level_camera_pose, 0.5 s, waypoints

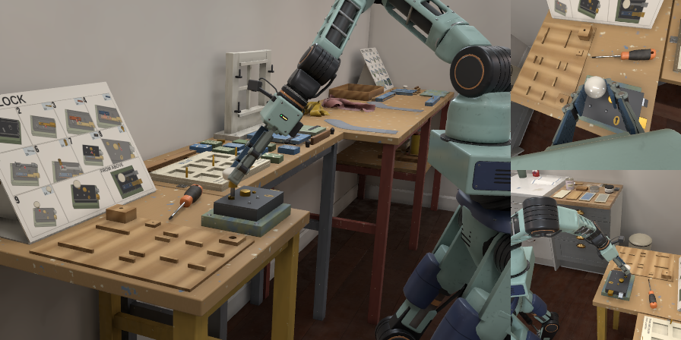R -27 319 1244, -58 82 -6, -9 1 100, 45. Base. Camera 429, 1 25 97, 100 -4 0
R493580561442582494491501600045 B500500500

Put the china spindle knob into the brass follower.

R493582562443582495490499599034
